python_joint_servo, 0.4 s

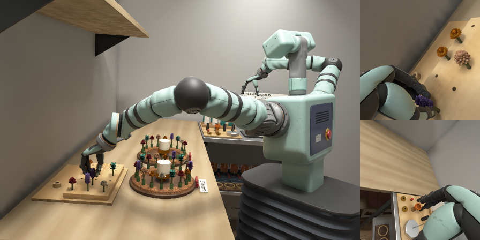R joints 15 130 5 110 131 -62 46, 456 -363 310, 0 0 -100, 100 0 0, 81, tips 13 -10 103, 18 89 104, 3 90 105. L joints 59 109 -78 95 84 -40 66, 448 612 70, 0 0 -100, -83 -56 0, 11, tips 13 -26 105, 20 -49 106, 5 -49 106. Torso joints 225. Base. Camera -383 1085 454, 67 -71 -20, -72 -69 7
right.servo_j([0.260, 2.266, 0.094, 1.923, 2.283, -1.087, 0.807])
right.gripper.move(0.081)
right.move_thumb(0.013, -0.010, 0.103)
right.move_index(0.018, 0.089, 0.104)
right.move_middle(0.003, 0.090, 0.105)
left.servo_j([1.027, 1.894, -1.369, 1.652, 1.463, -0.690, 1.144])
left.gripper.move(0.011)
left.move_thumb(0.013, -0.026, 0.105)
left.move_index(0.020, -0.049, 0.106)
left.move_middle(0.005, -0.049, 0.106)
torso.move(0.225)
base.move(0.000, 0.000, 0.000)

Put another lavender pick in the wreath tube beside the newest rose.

right.servo_j([0.262, 2.265, 0.092, 1.924, 2.282, -1.088, 0.808])
left.servo_j([1.054, 1.928, -1.339, 1.664, 1.539, -0.747, 1.100])
left.gripper.move(0.000)
left.move_thumb(0.013, -0.032, 0.104)
left.move_index(0.020, -0.046, 0.104)
left.move_middle(0.005, -0.045, 0.104)
